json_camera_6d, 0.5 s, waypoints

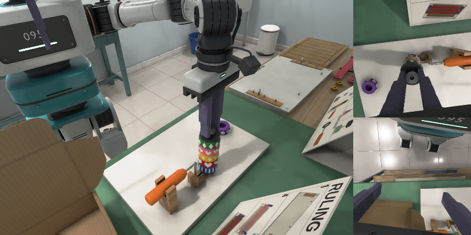R -358 -146 478, 5 78 63, 84 -38 39, 128. L 82 26 534, 6 78 62, -71 47 -52, 24. Base. Camera 549, -5 -78 -63
{"right": {"position": [-0.358, -0.146, 0.478], "rotation": [-0.540, -0.508, 0.671, 0.840, -0.376, 0.391], "gripper": 0.128}, "left": {"position": [0.082, 0.026, 0.534], "rotation": [0.702, 0.413, -0.581, -0.710, 0.471, -0.523], "gripper": 0.024}, "base": [0.000, 0.000, 0.000]}

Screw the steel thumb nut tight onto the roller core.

{"right": {"position": [-0.358, -0.146, 0.478], "rotation": [-0.540, -0.508, 0.671, 0.840, -0.376, 0.391], "gripper": 0.128}, "left": {"position": [0.082, 0.026, 0.534], "rotation": [0.608, 0.470, -0.640, -0.792, 0.415, -0.447], "gripper": 0.036}, "base": [0.000, 0.000, 0.000]}
